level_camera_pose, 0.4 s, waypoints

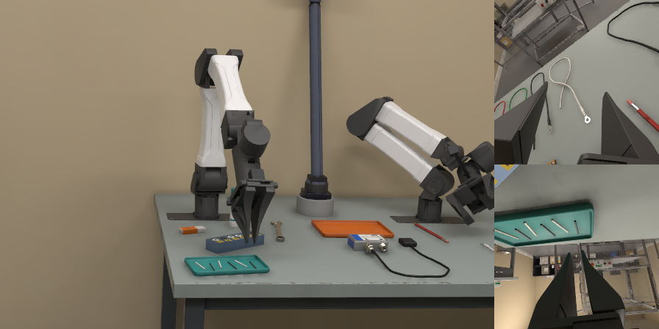R 33 464 1624, 18 71 -68, 94 7 32, 14. L 570 420 1880, -1 38 -93, -73 63 26, 75. Camera 523, 1 19 98, 100 -6 0
R508616656518571432594507532014 L643605720499538407427563526075

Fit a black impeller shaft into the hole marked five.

R510621653519574435596501529014
